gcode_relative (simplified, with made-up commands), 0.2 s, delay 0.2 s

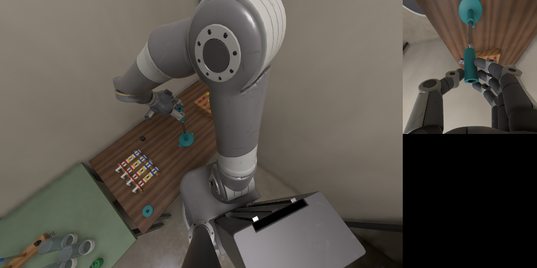R 466 77 329, 16 -55 -82, 97 24 3, 26, tips 0 -23 175, 30 18 177, 0 27 179, -30 18 177. Base. Camera 3 133 869, 47 -18 -86, -36 -93 0

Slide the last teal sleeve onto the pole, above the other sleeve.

G91 G1 X-1.2 Y-0.4 Z-5.9 A0.0 B-0.2 C0.2 S11.1
